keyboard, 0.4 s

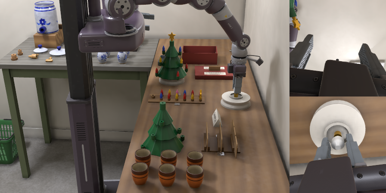R 392 729 1617, 0 100 0, 4 0 100, 33. L 13 539 2076, 97 7 -25, 26 -32 91, 94. Base. Camera 805, -1 42 91, 100 3 0

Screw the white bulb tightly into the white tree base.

R> x18
